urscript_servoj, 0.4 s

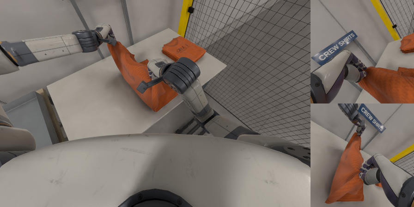R joints 32 6 -43 137 8 -108 30, 428 11 1143, 23 11 -97, 88 41 25, 0, tips 15 45 121, 18 59 126, 3 56 125, -12 51 122, -28 53 109. L joints 94 53 -107 97 18 -36 85, 715 246 1141, 52 -6 -85, -85 10 -52, 0, tips 15 -36 124, 22 -51 126, 2 -50 126, -12 -48 122, -28 -49 109. Torso joints 822. Base. Head 0 63. Camera 113 0 1513, 45 0 -89, 0 -100 0
servoj([0.5653, 0.1113, -0.7544, 2.3968, 0.1368, -1.8785, 0.5202]) # right
rq_move(255) # right
set_thumb([0.015, 0.045, 0.121]) # right
set_index([0.018, 0.059, 0.126]) # right
set_middle([0.003, 0.056, 0.125]) # right
set_ring([-0.012, 0.051, 0.122]) # right
set_little([-0.028, 0.053, 0.109]) # right
servoj([1.6387, 0.9220, -1.8703, 1.6982, 0.3102, -0.6307, 1.4802]) # left
rq_move(255) # left
set_thumb([0.015, -0.036, 0.124]) # left
set_index([0.022, -0.051, 0.126]) # left
set_middle([0.002, -0.050, 0.126]) # left
set_ring([-0.012, -0.048, 0.122]) # left
set_little([-0.028, -0.049, 0.109]) # left
set_torso([0.822])
set_base([0.000, 0.000, 0.0000])
set_head([0.0014, 1.1005])

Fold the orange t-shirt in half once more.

servoj([0.5672, 0.1056, -0.7624, 2.3991, 0.1280, -1.8853, 0.5233]) # right
set_thumb([0.019, 0.070, 0.108]) # right
set_index([0.020, 0.038, 0.117]) # right
set_middle([0.004, 0.047, 0.121]) # right
servoj([1.6398, 0.9303, -1.8700, 1.7050, 0.3087, -0.6291, 1.4802]) # left
set_thumb([0.019, -0.072, 0.106]) # left
set_index([0.018, -0.028, 0.115]) # left
set_middle([0.005, -0.039, 0.119]) # left
set_ring([-0.012, -0.047, 0.121]) # left
set_base([-0.002, 0.003, 0.0001])
set_head([-0.0003, 1.0980])
